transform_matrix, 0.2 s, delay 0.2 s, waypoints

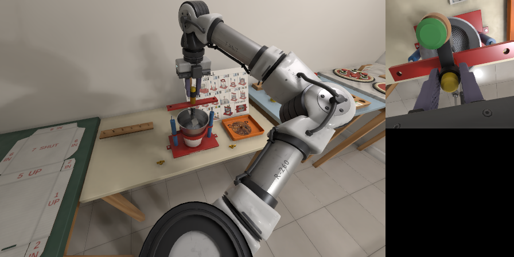R 706 27 305, 3 1 -100, 36 -93 0, 28. Camera 251 4 567, 70 3 -71, 5 -100 0
matrix: 0.934 0.356 0.028 0.706 0.355 -0.935 0.013 0.027 0.031 -0.003 -1.000 0.305; gripper: 0.028

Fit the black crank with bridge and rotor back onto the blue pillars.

matrix: 0.935 0.355 0.022 0.702 0.355 -0.935 0.014 0.025 0.025 -0.006 -1.000 0.281; gripper: 0.000
